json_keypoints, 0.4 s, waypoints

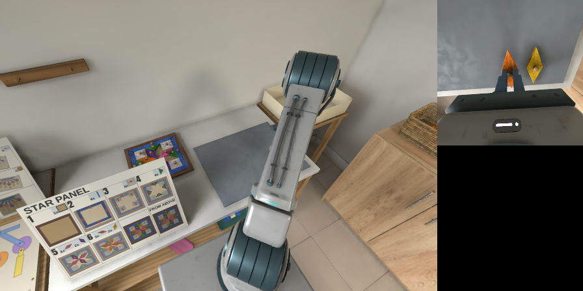R 382 -369 55, 0 -1 -100, 3 -100 1, 12. Base. Camera -6 116 798, 60 -28 -75, -43 -90 0
{"arm": {"points": [381.4, -367.3, 174.7, 381.2, -352.9, 54.6, 382.1, -384.4, 54.9]}, "base": [0.0, 0.0, 0.000]}

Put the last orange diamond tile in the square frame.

{"arm": {"points": [465.9, -228.5, 196.4, 462.0, -219.9, 76.3, 469.8, -238.8, 76.4]}}
